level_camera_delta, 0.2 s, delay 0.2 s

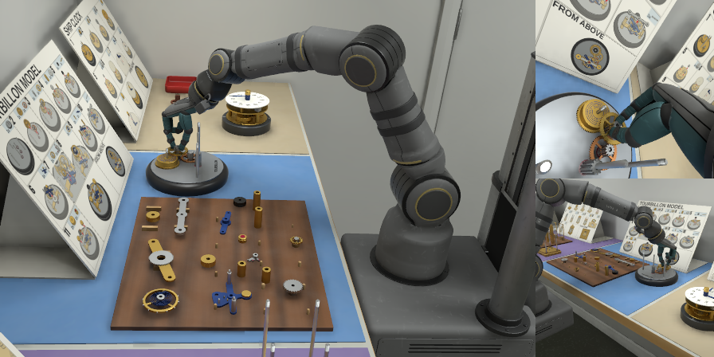R -158 562 1174, -3 100 -4, -90 -1 43, 2, tips 13 27 104, 14 46 106, 5 37 57. Base. Camera 1477, 3 47 88, 100 -6 0

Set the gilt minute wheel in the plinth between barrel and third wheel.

R500504501500500500498t500504499i500495498m500500500 B500500500
